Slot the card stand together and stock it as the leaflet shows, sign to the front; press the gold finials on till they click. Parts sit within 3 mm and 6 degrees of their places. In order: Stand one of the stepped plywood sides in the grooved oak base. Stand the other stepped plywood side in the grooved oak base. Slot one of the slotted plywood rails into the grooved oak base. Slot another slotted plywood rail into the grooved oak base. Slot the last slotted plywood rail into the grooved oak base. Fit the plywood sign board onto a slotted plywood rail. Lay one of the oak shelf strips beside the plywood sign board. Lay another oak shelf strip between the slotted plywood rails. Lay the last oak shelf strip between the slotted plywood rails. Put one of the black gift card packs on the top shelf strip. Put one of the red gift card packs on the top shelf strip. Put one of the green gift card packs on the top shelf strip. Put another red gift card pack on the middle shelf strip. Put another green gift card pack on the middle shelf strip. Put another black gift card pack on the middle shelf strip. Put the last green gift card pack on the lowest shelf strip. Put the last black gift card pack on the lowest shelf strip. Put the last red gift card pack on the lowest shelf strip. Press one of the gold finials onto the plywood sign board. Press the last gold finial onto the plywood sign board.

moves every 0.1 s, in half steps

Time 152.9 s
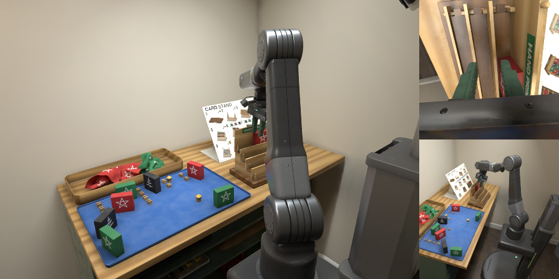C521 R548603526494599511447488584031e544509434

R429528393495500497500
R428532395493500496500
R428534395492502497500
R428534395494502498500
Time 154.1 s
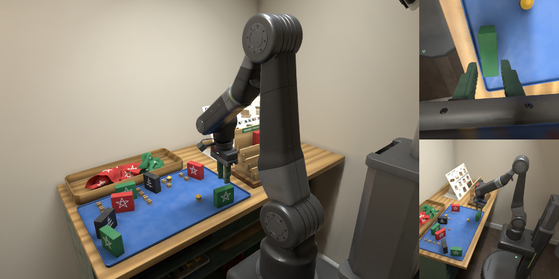C521 R511627471500600501449500586031e534502411

hold
hold
hold
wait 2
R501500503
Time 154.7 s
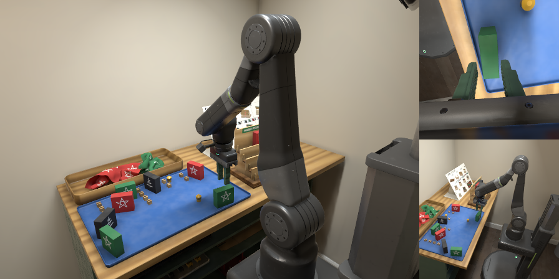C521 R510627471500600500449500586031e534502411

hold
hold
hold
R503514499500500500513
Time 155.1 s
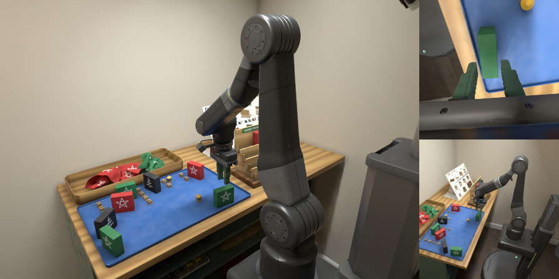C521 R510628471500600500449500586031e534502411

R503528499
R500538500
R500540500
R501536498
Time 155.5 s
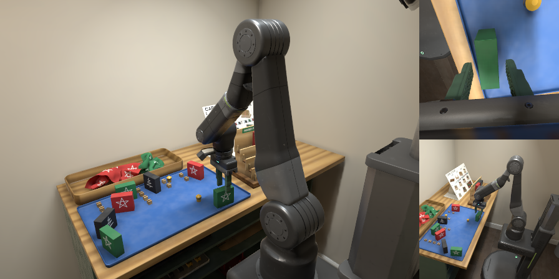C521 R511636472500600500449500586044e530504417

R501526498
R500512500
R500504500
hold
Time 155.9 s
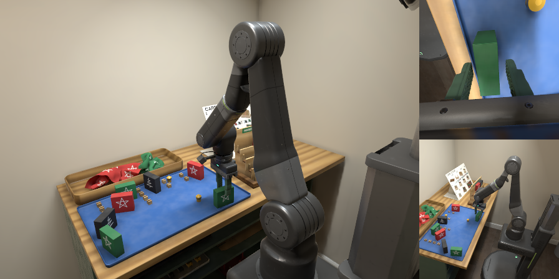C521 R510639472500600500449500586044e528505420

hold
R501498498500500500460
R501498498500500500460
R501498498500500500460
R500500500500500500460
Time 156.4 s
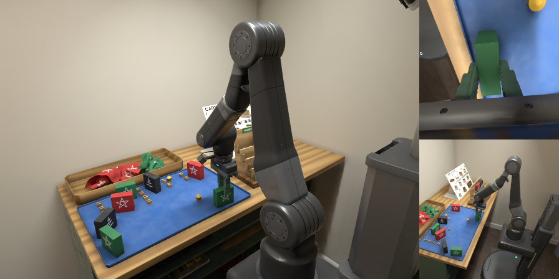C521 R511639472500600500449500586027e528505420

hold
hold
R501496498
R501480498
R502460504
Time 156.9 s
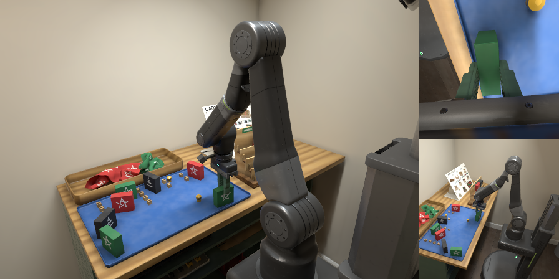C521 R511637472501600500449500586026e529505418

R517438525503498502500
R533424551505498503500
R545420573505500503500
R552424585505500503500
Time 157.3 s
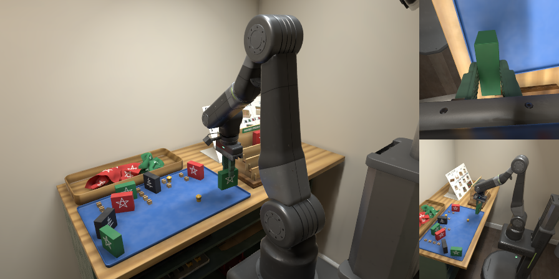C521 R517622482498600503448497585026e537502413

R556426590506498502500
R557428591508498503500
R559430592508498503500
R558434594508500503500
